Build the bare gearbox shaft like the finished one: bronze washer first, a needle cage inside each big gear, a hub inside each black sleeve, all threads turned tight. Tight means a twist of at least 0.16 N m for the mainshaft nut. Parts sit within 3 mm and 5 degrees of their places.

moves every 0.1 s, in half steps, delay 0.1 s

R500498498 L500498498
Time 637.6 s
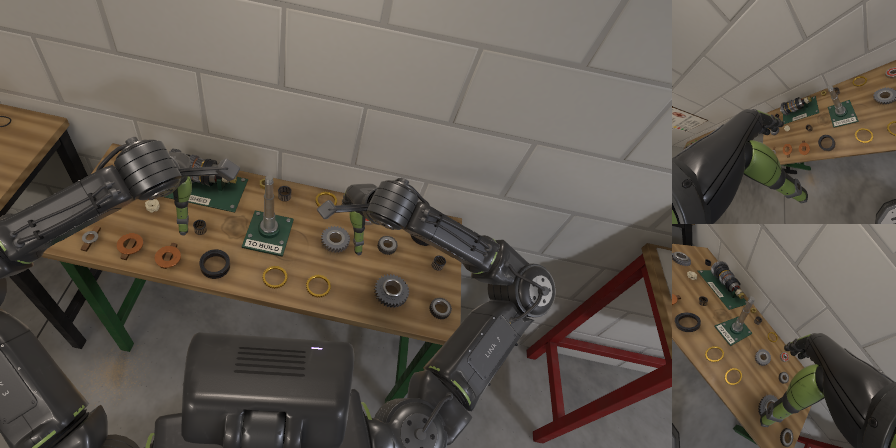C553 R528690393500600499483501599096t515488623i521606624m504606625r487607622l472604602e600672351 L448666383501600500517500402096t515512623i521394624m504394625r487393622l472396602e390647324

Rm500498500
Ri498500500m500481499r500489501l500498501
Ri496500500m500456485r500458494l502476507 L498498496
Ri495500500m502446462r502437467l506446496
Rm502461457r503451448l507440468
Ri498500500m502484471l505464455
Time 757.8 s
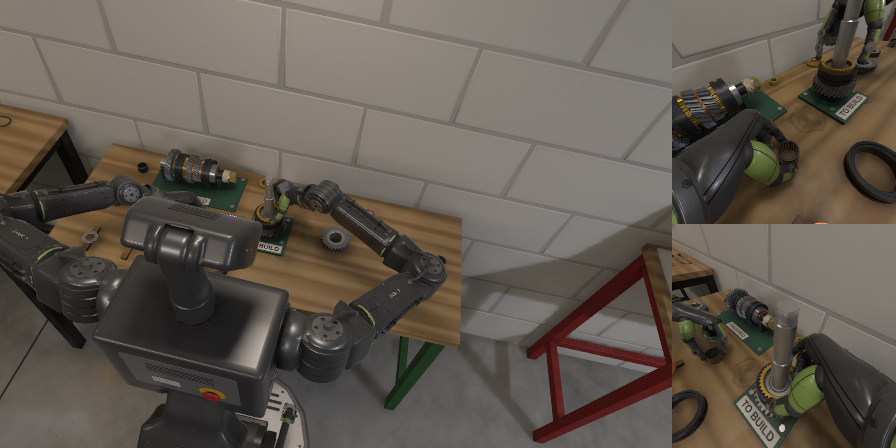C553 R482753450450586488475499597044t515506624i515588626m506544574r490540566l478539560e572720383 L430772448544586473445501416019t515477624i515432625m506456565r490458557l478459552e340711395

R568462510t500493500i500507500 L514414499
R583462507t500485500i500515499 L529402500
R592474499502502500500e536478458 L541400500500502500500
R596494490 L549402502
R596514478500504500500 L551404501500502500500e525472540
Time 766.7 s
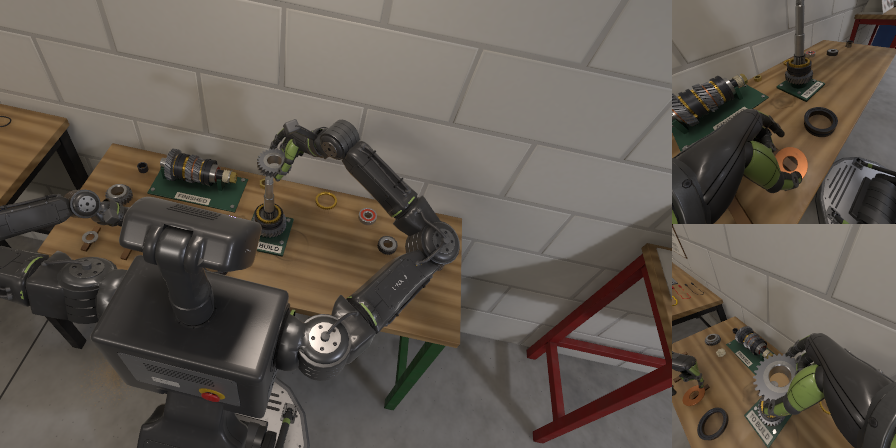C553 R483707450450586488475499597053t515499625i514590626m506545563r490542556l478541551e571695387 L413765422540586468435501424041t515491624i515414625m506456574r490460566l479461560e330699369

R492556500 L503516495500502500500
R500560498e505528495
R504562497e510528490
R503568495e505534493
R502572498e503540493
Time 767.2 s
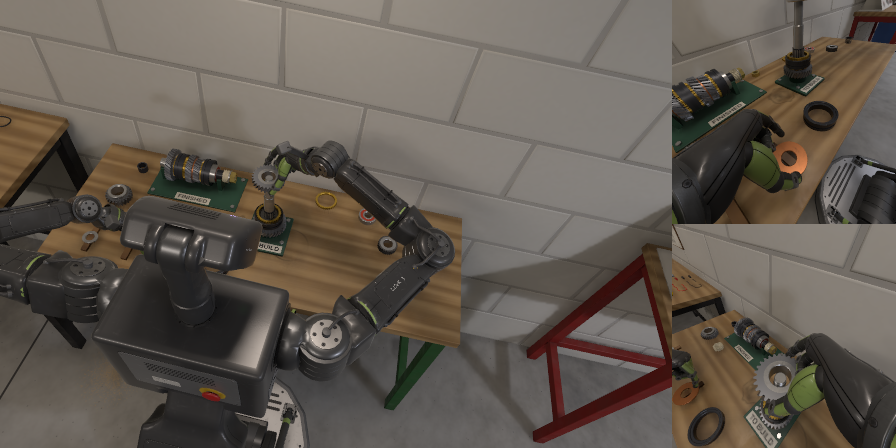C553 R481724450450586488475499597053t515499625i514590626m506545563r490543556l478541551e571702388 L413768422539586467434501424041t515491624i515414625m506456574r490460566l479461560e330700370

R502570498e503534493
R504562497
R504554497
R502536498
R502522498
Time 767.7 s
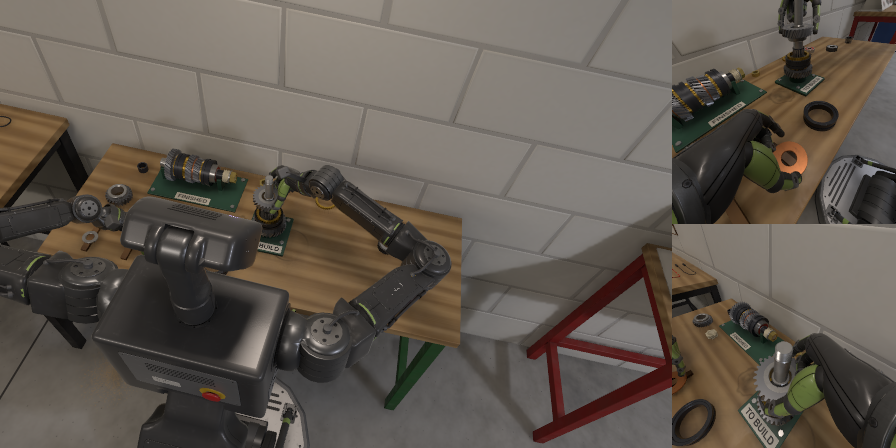C553 R481743450450586488475499597053t514499625i514590626m506545563r490543556l478541551e572712386 L413768422539586467434501424041t515491624i515414625m506456574r490460566l479461560e330700370

R502506498
hold
hold
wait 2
R504492497 L504498497
R505492497
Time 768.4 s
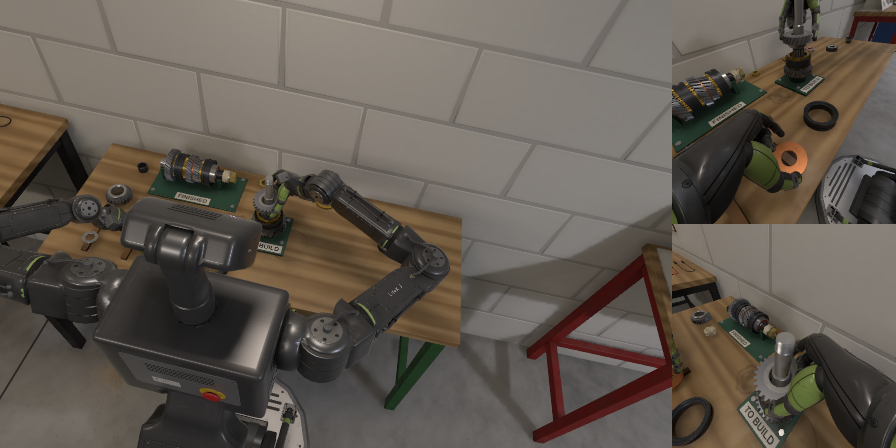C553 R481745450450586488475499597053t514499625i514590626m506545563r490543556l478541551e572714385 L413768422539586467434501424041t515491624i515414625m506456574r490460566l479461560e330700370

L504498497
hold
hold
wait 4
R503496495 L502510498
R503500493 L504520497
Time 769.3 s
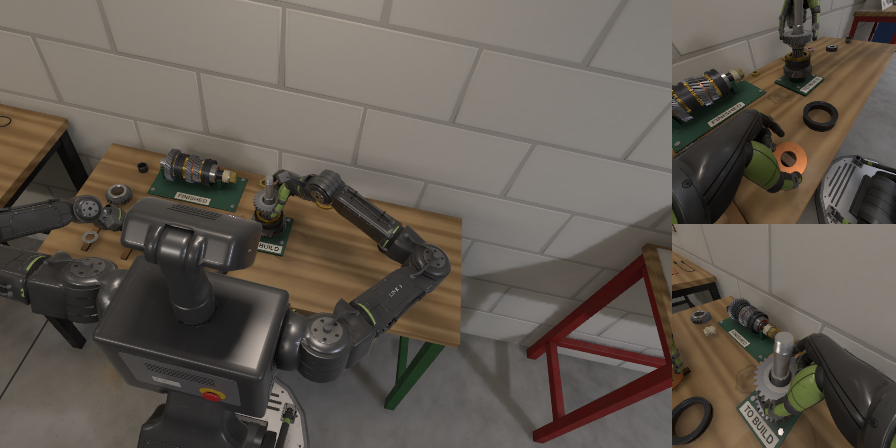C553 R481745450450586488475499597053t514499625i514590626m506545563r490543556l478541551e572714385 L413768422539586467434501424041t515491624i515414625m506456574r490460566l479461560e330700370

R503504495 L504524497
R502508498 L502520498
R504518499
R502524498 L502500498t500494500i500506500
R502522498 L502498498
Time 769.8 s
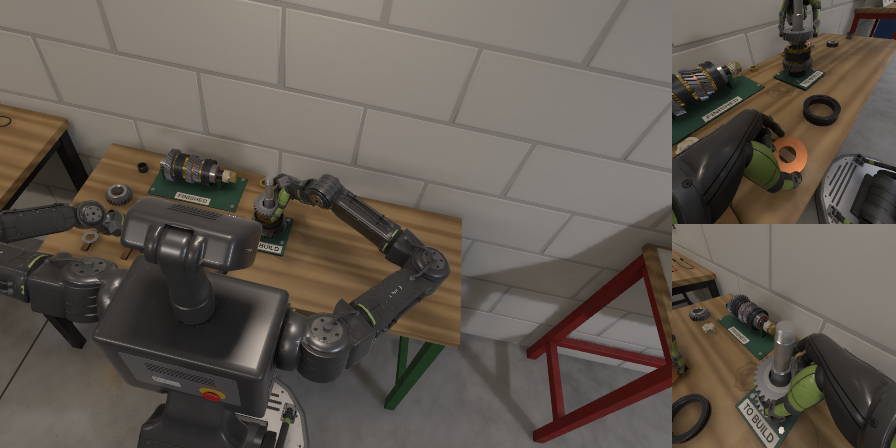C553 R481749450449585488475499597053t515499625i514590626m506545563r490543556l478541551e572716384 L414773422539586467434501425041t515491624i515415625m506456574r490460566l479461560e330702372

R502520498 Lt500495500i500506500
Lt499496500i500505500
Li500505500
R502494498 Lt499497500i500505500
R502494498 Lt499496500i500499500
Lt499496500
Lt499495500i500499500
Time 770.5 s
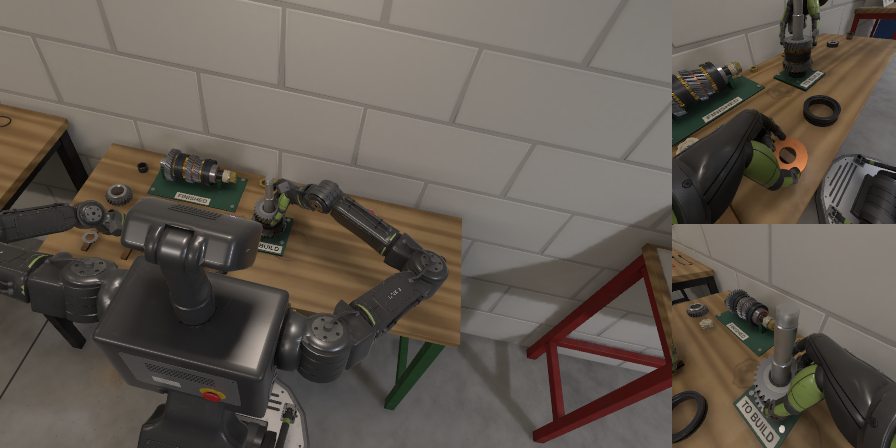C553 R481753449450586488475499597053t514499625i514590626m506545563r490543556l478541551e572718384 L414773422539586467434501424031t516485624i515421625m506456574r490460566l479461560e330702372

Li500506500l500500499
Lt500489498i501513498m500500497r500500497l500500497
Lt501483497i502519497l501500497
Lm500500497r500500497
R502496498t503532499i503469497 Lt500482497m500500497r500500497l501499498
Rt501511501i501490500 Lm500500497l501500498
Rt500499500i500501500 Lm500500497r500500497l500500498
Rt500497500i500503500 Lm500500497r500499497l500500498
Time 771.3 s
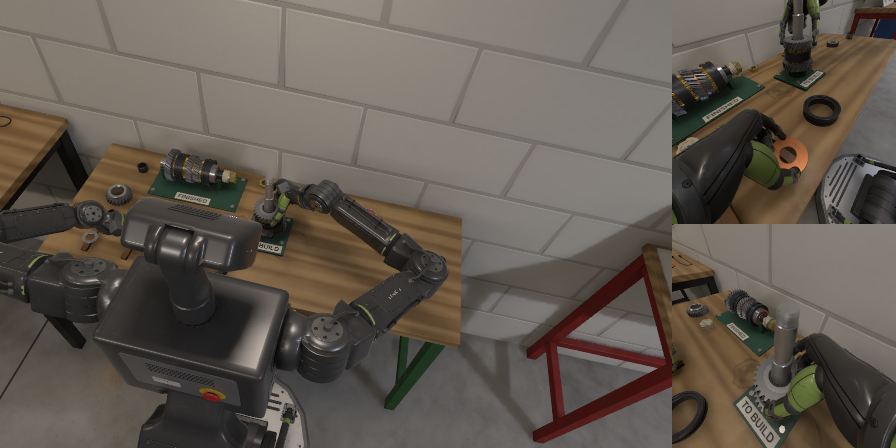C553 R481753449450586488475499597054t514499625i514591626m506545563r490543556l478541551e572718384 L414773422539586467434501424031t516485625i516421625m506456569r490460561l479460555e330702372

R502498498t500496500i500504500
R502500498500502498500 Lm500500497r500499498l500499498
hold
hold
Lm500499498r500499499l500499499
